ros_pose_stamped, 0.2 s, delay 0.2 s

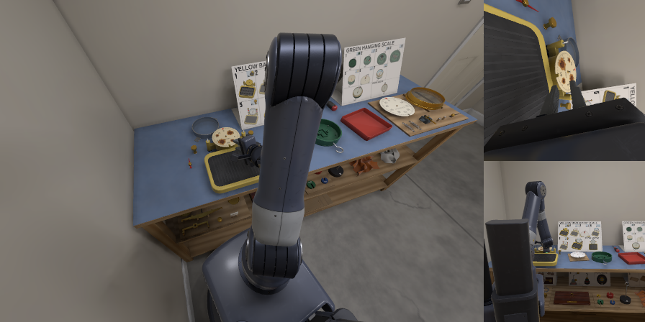R 467 -136 108, 88 5 -46, 46 3 89, 24. Base. Camera 5 115 675, 53 -31 -79, -51 -86 0
pose: {position: {x: 0.4668, y: -0.1360, z: 0.1076}, orientation: {x: 0.586, y: 0.623, z: 0.374, w: 0.358}}
gripper: {position: 0.0238}
base: {forward: 0.0000, left: 0.0000, turn_left: 0.000}

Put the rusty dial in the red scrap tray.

pose: {position: {x: 0.4864, y: -0.1400, z: 0.0847}, orientation: {x: 0.586, y: 0.623, z: 0.374, w: 0.358}}
gripper: {position: 0.0158}
